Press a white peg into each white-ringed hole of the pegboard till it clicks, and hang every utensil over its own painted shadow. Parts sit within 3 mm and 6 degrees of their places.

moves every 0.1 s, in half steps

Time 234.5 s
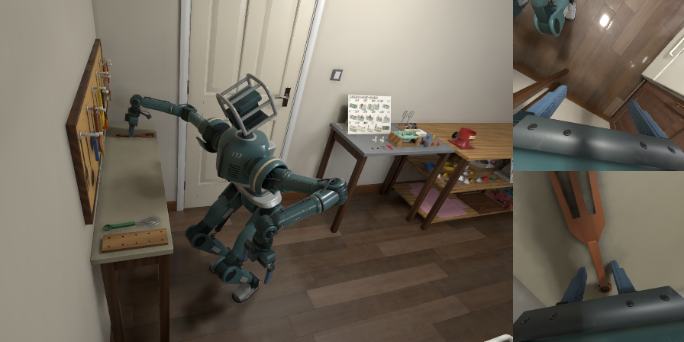C533 R342736669480598493535500406044e428692677 L534728435501600499565499424110e596656475

R500520500
R500510500
hold
hold
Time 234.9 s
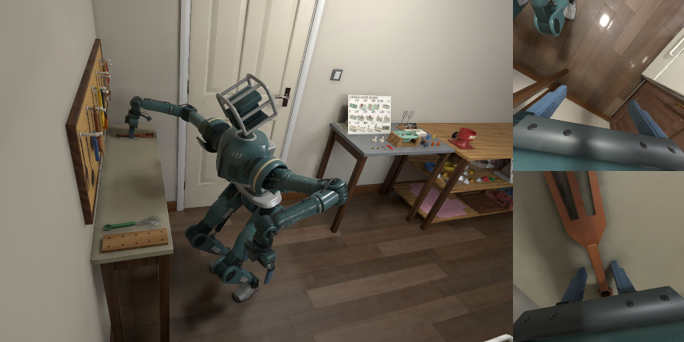C533 R342738669480598493535500406044e428692677 L534728435501600499565499424110e596656475

R500490500500500500516
R500476500
R502456502
R507444503
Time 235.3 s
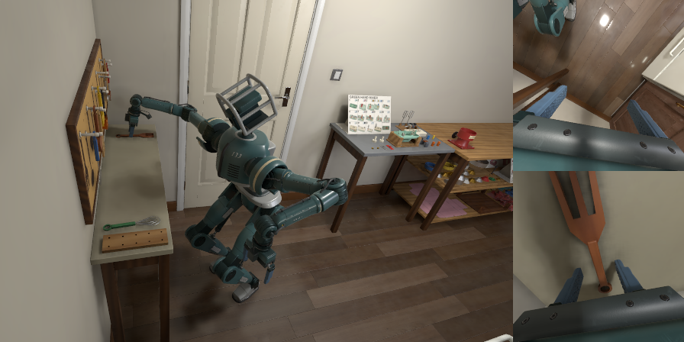C533 R343734669480598493535500406060e428692677 L534728435501600499565499424110e596656475

R507450503
R506464501
R504480501
hold
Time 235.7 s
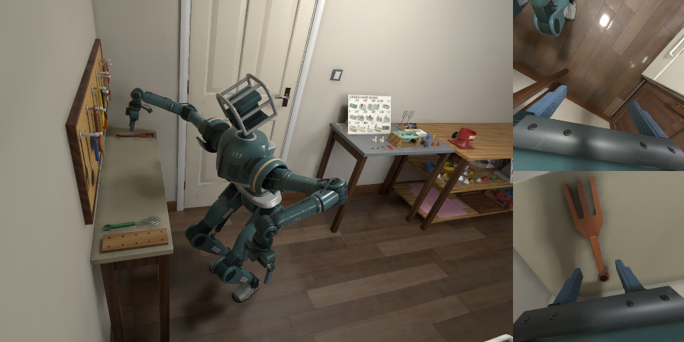C533 R344726670480598493535500406060e428691677 L534728435501600499565499424110e596656475

hold
hold
R496510499500500500484
R493522497
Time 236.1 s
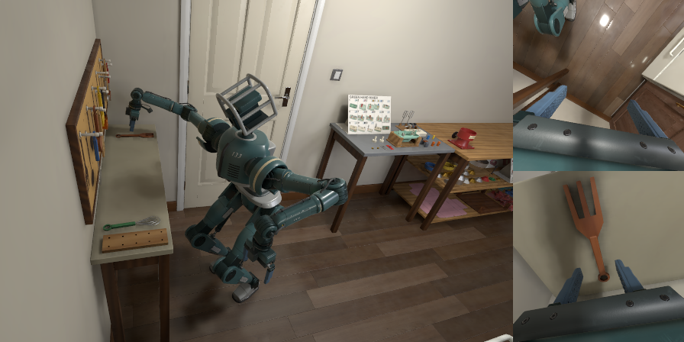C533 R344726670480598493535500406055e427691677 L534728435501600499565499424110e596656475

R493536497
R493544497500502498500
R496544499
R498538498
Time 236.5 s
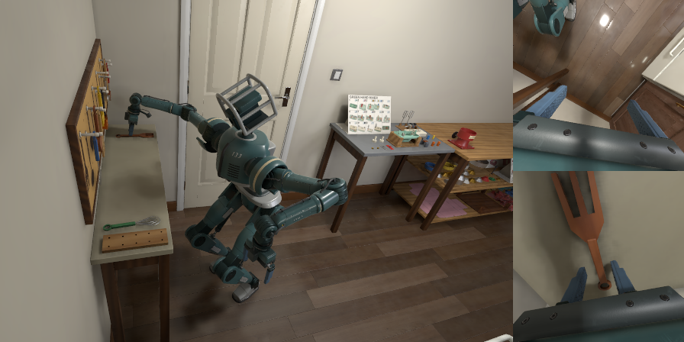C533 R342733669481598493535500406044e427691677 L534728435501600499565499424110e596656475

R502528502
R500520500
R500510500
hold
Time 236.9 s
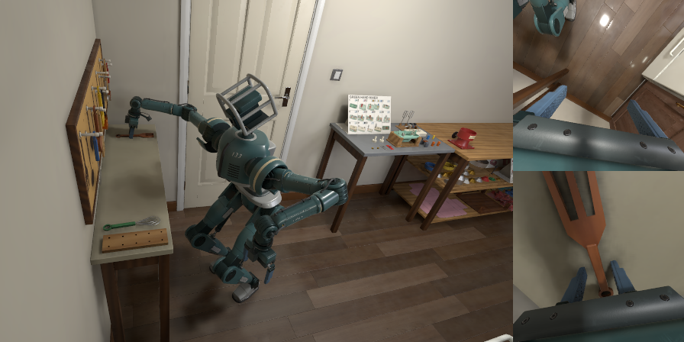C533 R343738669481598493534500406044e428691677 L534728435501600499565499424110e596656475

hold
R500502500500500500460
R500500500500500500460
R500498500498500500460
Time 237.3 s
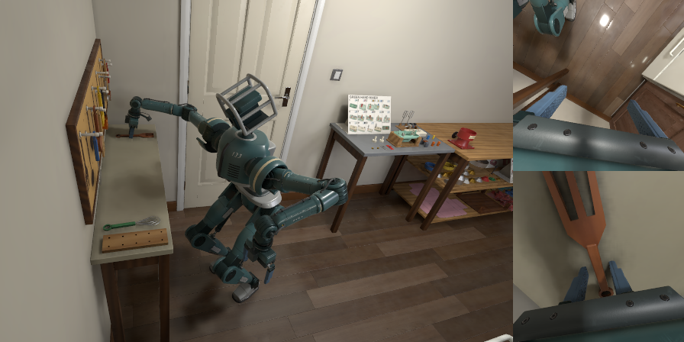C533 R343738669481598493534500406039e428691677 L534728435501600499565499424110e596656475

R500498500500500500466
R500498500500500500500
hold
hold
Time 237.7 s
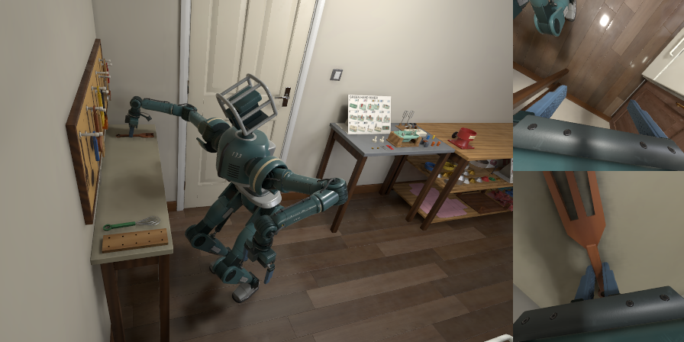C533 R343738669481598493534500406015e428691677 L534728435501600499565499424110e596656475

hold
R500486500
R500470498
R500454492
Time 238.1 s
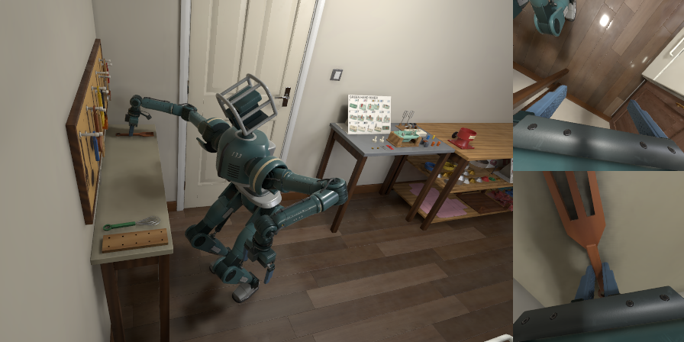C533 R343735669481598493534500406015e428691677 L534728435501600499565499424110e596656475

R506446482498498502500e498506498
R518444457497498507500
R530448430496498511500
R539452406495496515500
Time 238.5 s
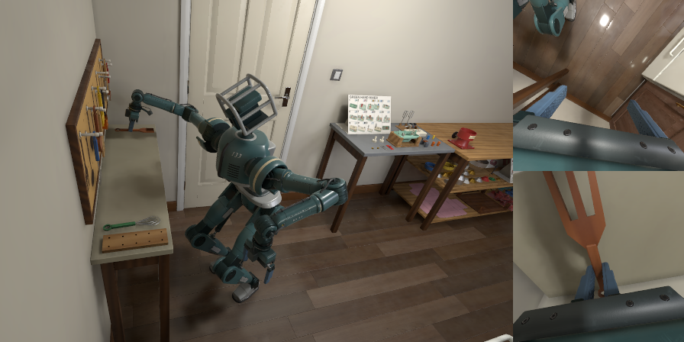C533 R346724661476597491535500406015e430693678 L534728435501600499565499424110e596656475

R545458392494494518500
R545464384492494518500e522520510
R547468382490494520500e513520503
R544468378488494521500
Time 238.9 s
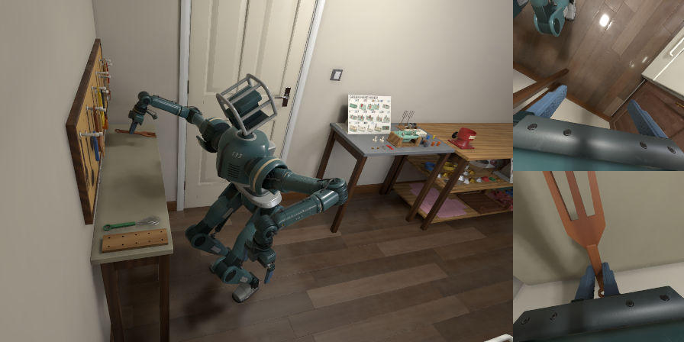C533 R355716637463592486539501408015e434696680 L534728435501600499565499424110e596656475

R544468380488494521500
R544466378490494520500
R544464378490494520500
R542460379488494521500e463484481
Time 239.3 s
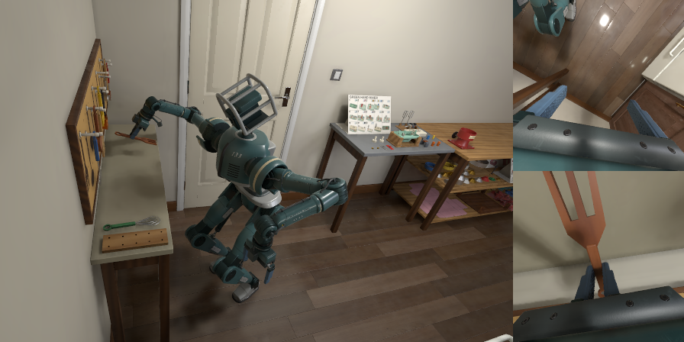C533 R364708612449583478542501409015e432695679 L534728435501600499565499424110e596656475

R540456381488494523500
R538452382488496523500
R537452384488496523500
R537448384487496523500
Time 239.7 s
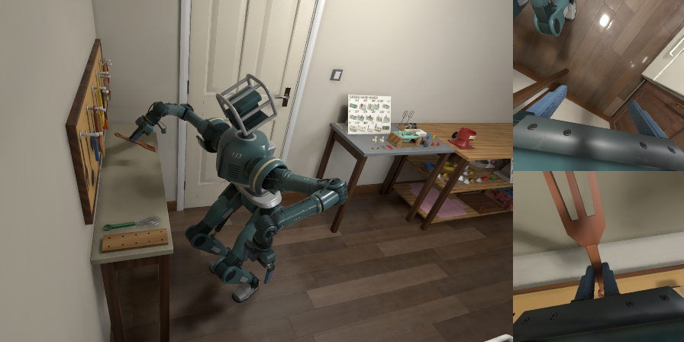C533 R372698588437572470544501410015e421687672 L534728435501600499565499424110e596656475

R535446384487496523500
R535444384487498523500e432430418
R533442387487498523500e439424405
R534440389487500523500e447422393
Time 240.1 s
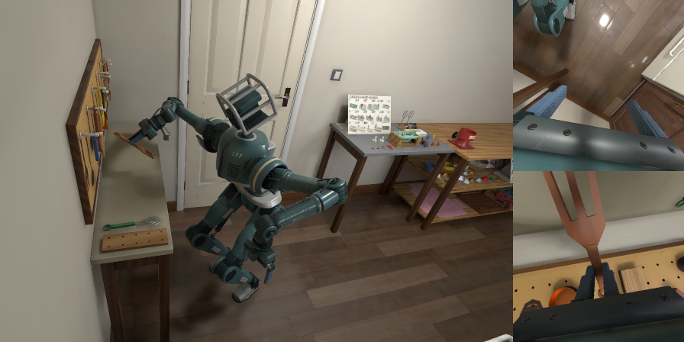C533 R380686563427557463546501411015e407673655 L534728435501600499565499424110e596656475

R533442387487500525500e454426381
R533440387487502525500e465430372
R533442387487502525500e478436368
R535442386487502525500e494440366
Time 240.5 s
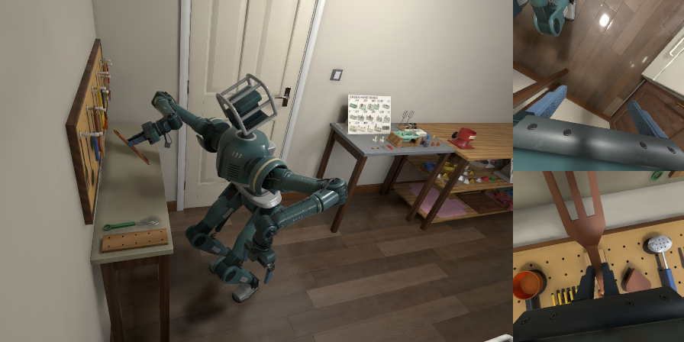C533 R387674540418540460544500410015e399658629 L534728435501600499565499424110e596656475

R535442386487502527500e506446366
R535440386487504527500e519454367
R535442386487504527500e530460371
R535444386487504527500e543466374
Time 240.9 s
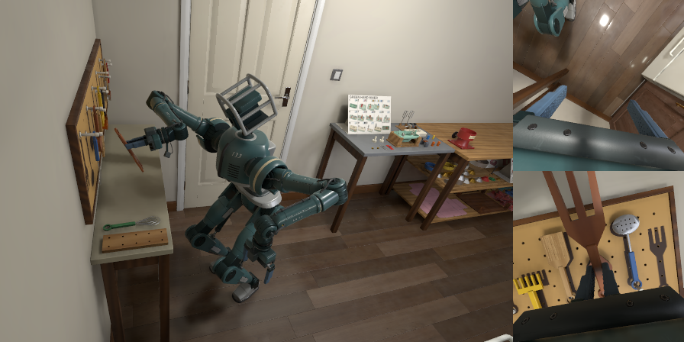C533 R394662516411519460541501409015e403648601 L534728435501600499565499424110e596656475

R533444387488506529500e551474381
R531446385488506529500e559482383
R529446384488506529500e565490390
R523448385488506529500e568498398
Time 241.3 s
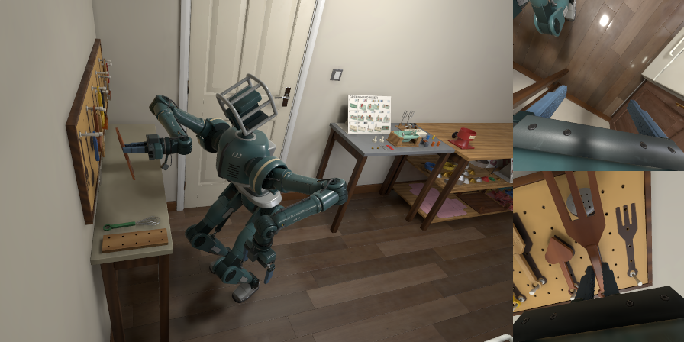C533 R401650492407497464536500407015e415644576 L534728435501600499565499424110e596656475

R511452389490506529500e570510406
R494464405492504522500e556518427
R480474426495502513500e540522447
R470486453e519516472
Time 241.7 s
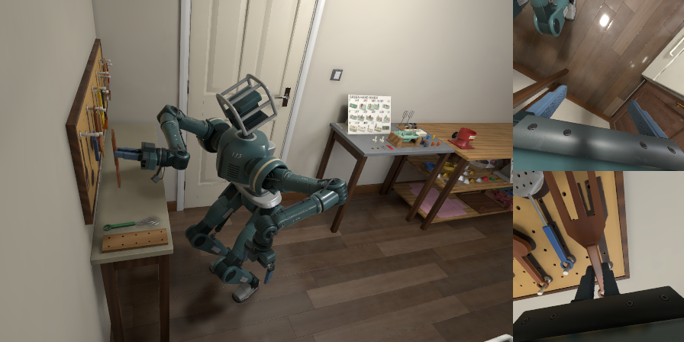C533 R401642472407480469532499405015e427647560 L534728435501600499565499424110e596656475

R466494474500500502500
R474500491
hold
hold
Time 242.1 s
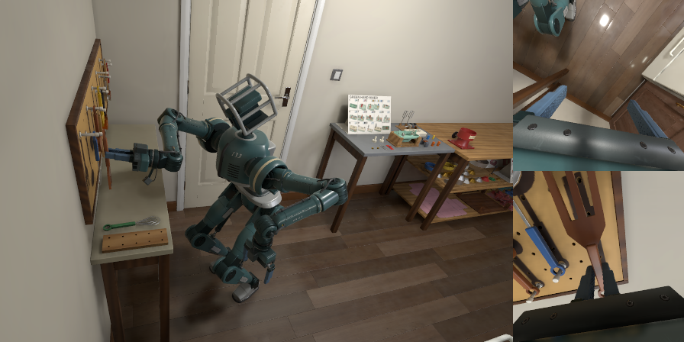C533 R396642468407479469532500405015e428649558 L534728435501600499565499424110e596656475

hold
R489498494501500504500
R479498488501500506500
R474500485
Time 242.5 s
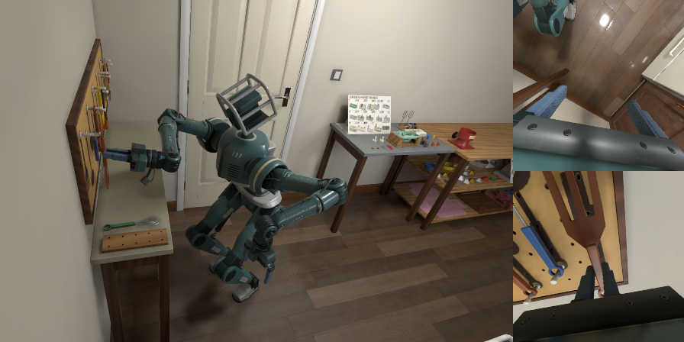C533 R394641467408478469532501405015e428650557 L534728435501600499565499424110e596656475

R473500489
R476500491
R476502493
R480504492
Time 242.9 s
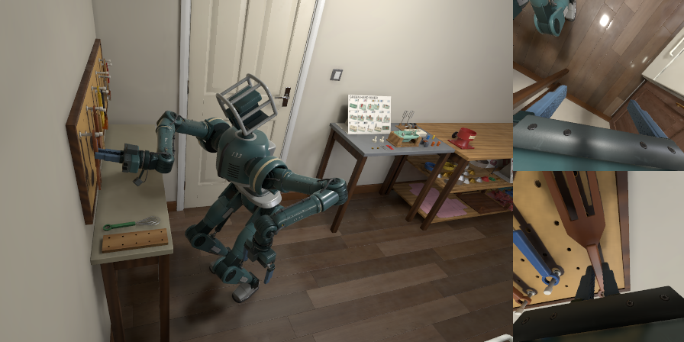C533 R389641465408477469532501405015e427652556 L534728435501600499565499424110e596656475

R482506494
R489506496
R494504499
R498502500
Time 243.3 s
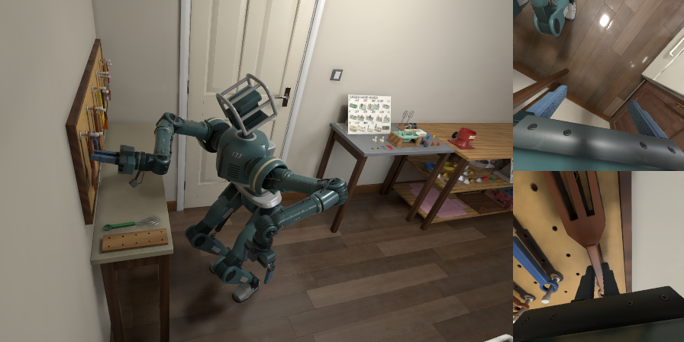C533 R386642464408477468532501405015e427653556 L534728435501600499565499424110e596656475

hold
hold
hold
R500500500500500500523
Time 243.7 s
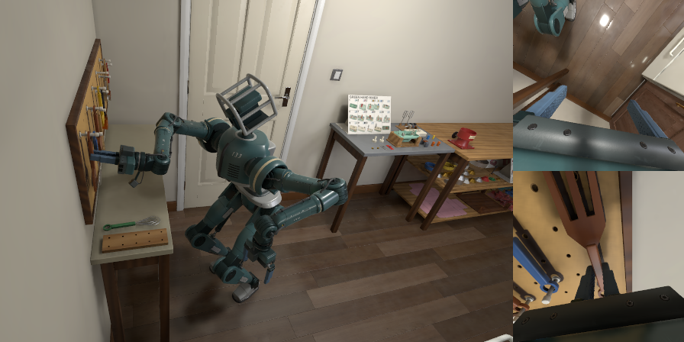C533 R386643464408477468532501405015e427653556 L534728435501600499565499424110e596656475

hold
hold
hold
hold
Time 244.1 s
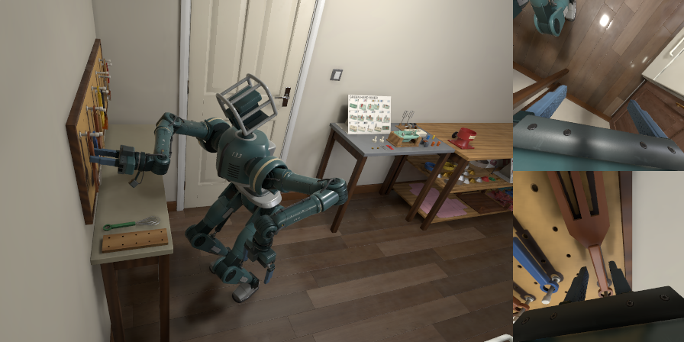C533 R386643464408477468532501405038e427653556 L534728435501600499565499424110e596656475

hold
hold
hold
hold
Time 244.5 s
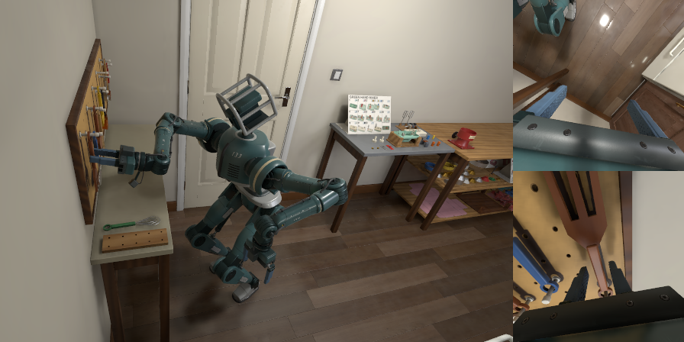C533 R386643464408477468532501405038e427653556 L534728435501600499565499424110e596656475

hold
hold
hold
hold
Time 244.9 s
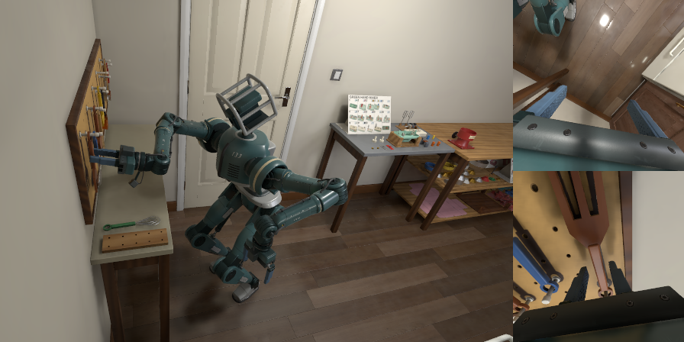C533 R386643464408477468532501405038e427653556 L534728435501600499565499424110e596656475

hold
R513504505500500500522
R529508510
R544516515503500493500e502486508
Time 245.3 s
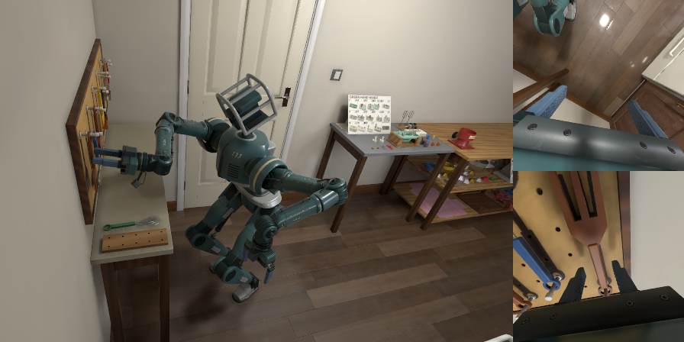C533 R389644465408477468532501405053e427653556 L534728435501600499565499424110e596656475

R549528520505498485500e500482510
R541546522509498474500e493490514
R525564521513498465500e482502514
R506580519518498457500e474512514
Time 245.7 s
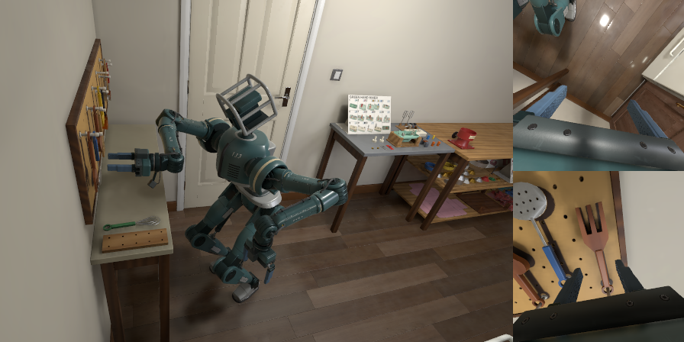C533 R397653469406495466534501406060e425651559 L534728435501600499565499424110e596656475

R492592520520498451500e467520517
R486600519522498448500e465528518
R488598519520498449500e465532518
R492598522520498449500e466534515
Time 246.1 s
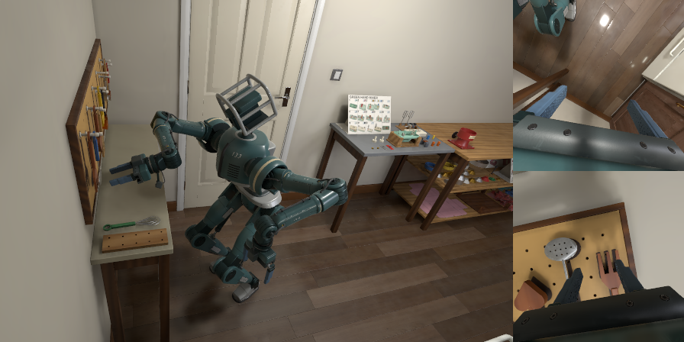C533 R395672473412533466537502407060e418656563 L534728435501600499565499424110e596656475

R499598523520498449500e470534514
R503598526520498449500
R510596527520500449500
R512594528522500448500
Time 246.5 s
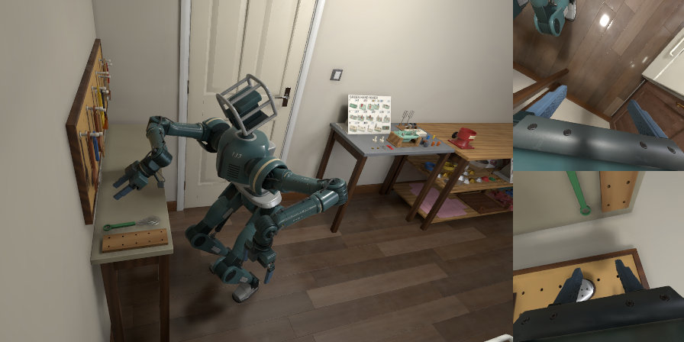C533 R396693479431567473538501408060e412664565 L534728435501600499565499424110e596656475

R516594525522500448500
R515592523520502449500e486546503
R517590521518502451500e491542498
R513580514517502456500
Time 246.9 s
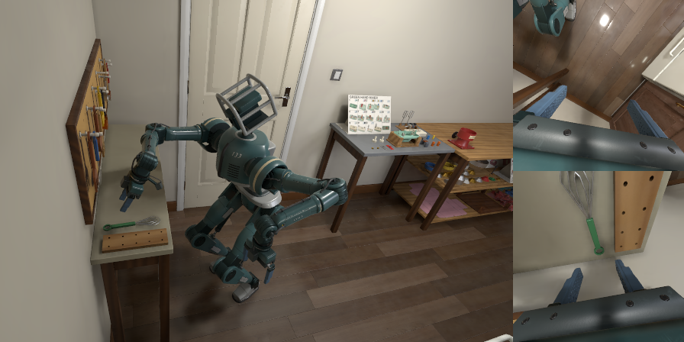C533 R398710483457589483538501408060e409674566 L534728435501600499565499424110e596656475

R510570508515502462500
R505554503509500474500
R500540502505500485500
R500522500
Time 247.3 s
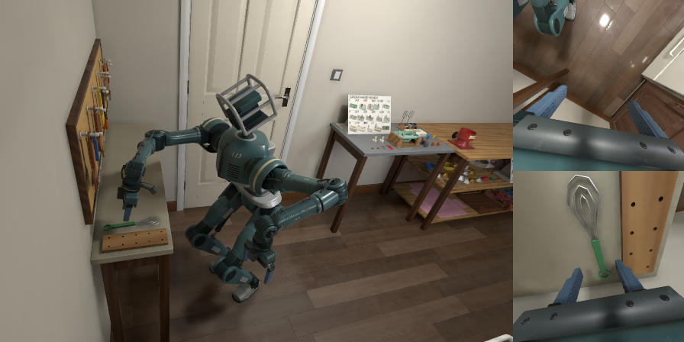C533 R400724485479597491538500407060e409681564 L534728435501600499565499424110e596656475

hold
hold
hold
hold
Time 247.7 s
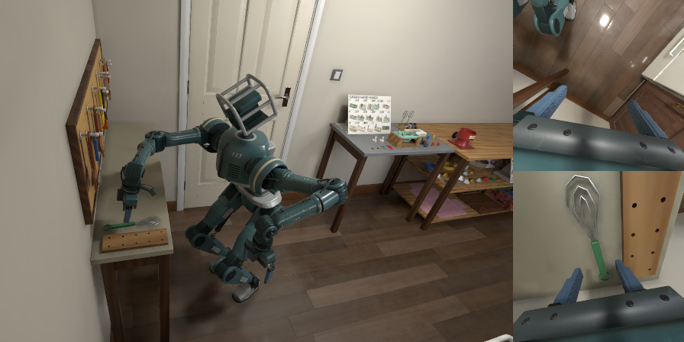C533 R400726485481598492538500407060e409681564 L534728435501600499565499424110e596656475

R495510497500498500484
R491520496
R491534494500498500500
R492542493500498500500
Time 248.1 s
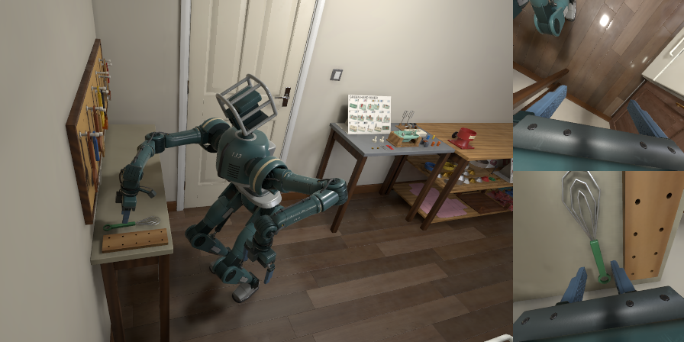C533 R399728484481598492539500408044e410683563 L534728435501600499565499424110e596656475

R495544497
R498540500
R500530500
R500520500
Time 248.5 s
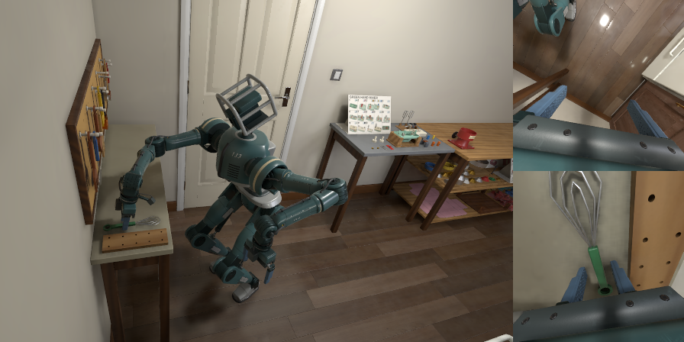C533 R398737484481598492539500408044e410688563 L534728435501600499565499424110e596656475

R500510500
hold
hold
R500502500500500500460
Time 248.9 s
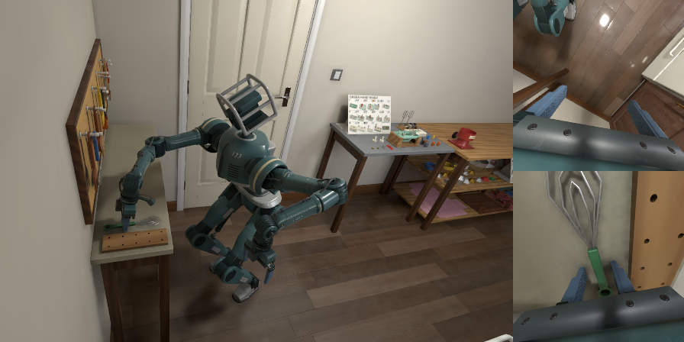C533 R398738483481598492539500408044e410688563 L534728435501600499565499424110e596656475

R500498500500500500460
R500498500500500500460
R500498500500500500466
hold
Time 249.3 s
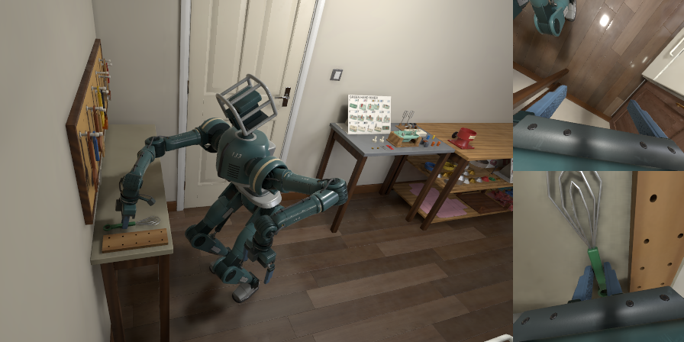C533 R398738483481598492539500408021e410688563 L534728435501600499565499424110e596656475

hold
hold
hold
R500484500
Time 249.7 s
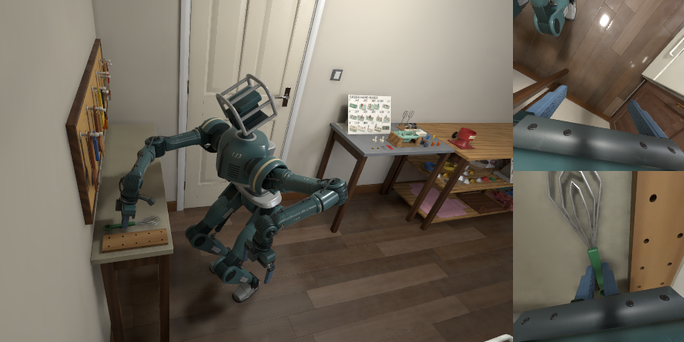C533 R398738483481598492539500408015e410688563 L534728435501600499565499424110e596656475

R500466502e500476500 Le500498500
R499446506500500502500e497466505
R500436518499498506500e487464517
R499428543495498513500e467464548
